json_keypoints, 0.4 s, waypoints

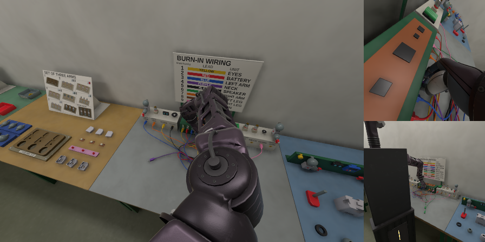R 277 -580 52, 18 -3 -98, -98 -7 -17, 5, tips 12 30 104, 18 48 106, 3 48 105, -9 35 48, -18 35 44. Base. Head -60 46. Camera 92 -75 714, 35 -60 -72, -87 -50 0
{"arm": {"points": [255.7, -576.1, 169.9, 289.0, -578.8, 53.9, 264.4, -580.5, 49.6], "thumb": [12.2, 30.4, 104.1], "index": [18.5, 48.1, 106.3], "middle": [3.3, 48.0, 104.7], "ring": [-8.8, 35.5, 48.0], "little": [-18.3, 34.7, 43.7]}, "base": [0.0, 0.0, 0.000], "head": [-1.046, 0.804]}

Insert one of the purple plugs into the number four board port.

{"arm": {"points": [254.9, -575.7, 169.7, 295.9, -576.4, 54.9, 254.5, -579.7, 47.9], "thumb": [12.6, 22.5, 104.5], "index": [19.8, 56.9, 105.5], "middle": [4.7, 56.6, 105.0], "ring": [-8.2, 33.2, 54.2], "little": [-17.2, 33.0, 49.3]}, "base": [0.2, -0.2, 0.000], "head": [-1.044, 0.805]}
